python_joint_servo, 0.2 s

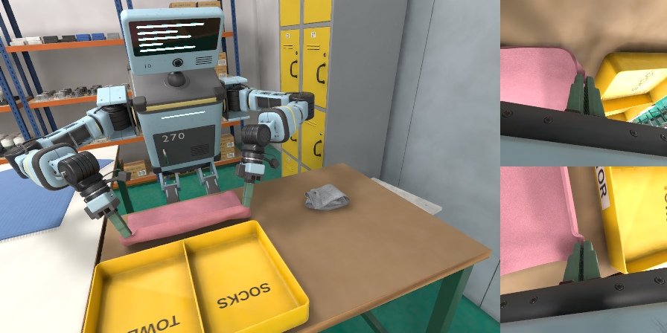R joints 104 55 -70 101 82 -68 -50, 595 -247 872, 34 34 -87, 93 0 37, 3. L joints 121 36 -94 98 -100 59 -29, 601 98 873, 34 -34 -88, 93 0 36, 4. Torso joints 345. Base. Camera 1279 -113 1333, -85 29 -43, 35 93 -6
right.servo_j([1.811, 0.959, -1.227, 1.761, 1.427, -1.185, -0.879])
right.gripper.move(0.003)
left.servo_j([2.116, 0.633, -1.632, 1.716, -1.745, 1.034, -0.506])
left.gripper.move(0.004)
torso.move(0.345)
base.move(0.000, 0.000, 0.000)

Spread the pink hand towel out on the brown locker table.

right.servo_j([1.817, 1.059, -1.196, 1.944, 1.438, -1.216, -0.788])
right.gripper.move(0.000)
left.servo_j([2.165, 0.701, -1.628, 1.904, -1.786, 1.081, -0.378])
left.gripper.move(0.000)
